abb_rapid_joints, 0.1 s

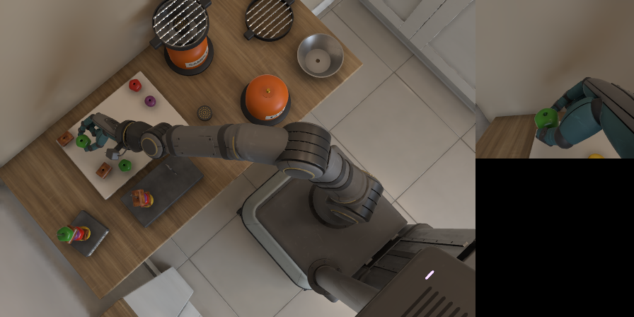R joints -22 30 16 93 44 -8 18, 566 380 132, 21 81 -55, 97 -25 0, 14, tips 13 19 104, 13 55 105, 6 37 53. Torso joints 528. Base. Camera 182 243 1084, 12 -11 -99, -66 -75 0
MoveAbsJ [-21.5,30.0,16.3,92.7,44.0,-8.2,18.3], vmax, fine, tool0;
g_MoveTo 14.4;
Set_thumb [12.6,19.3,104.4];
Set_index [12.8,55.5,105.4];
Set_middle [5.6,37.1,53.0];
Set_torso [528.3];
Set_base [0.0,0.0,0.0];

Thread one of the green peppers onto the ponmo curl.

MoveAbsJ [-36.9,14.3,1.7,106.4,64.0,-9.4,8.3], vmax, fine, tool0;
g_MoveTo 0.2;
Set_thumb [13.4,30.7,101.6];
Set_index [14.6,45.2,102.6];
Set_middle [5.6,37.3,52.6];
Set_base [-0.1,0.1,0.0];
